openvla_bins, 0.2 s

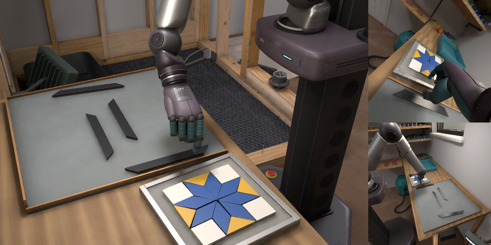R 16 46 948, 3 89 45, 35 42 -84, 21, tips 15 21 124, 16 72 125, 6 43 74, -10 40 66, -21 39 60. Base. Camera 650, 0 -83 -57

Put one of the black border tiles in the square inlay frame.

111 130 136 138 122 127 57 128 128 128 128 128 128 128 128 128 128 128 128 128 128 128 128 128 128
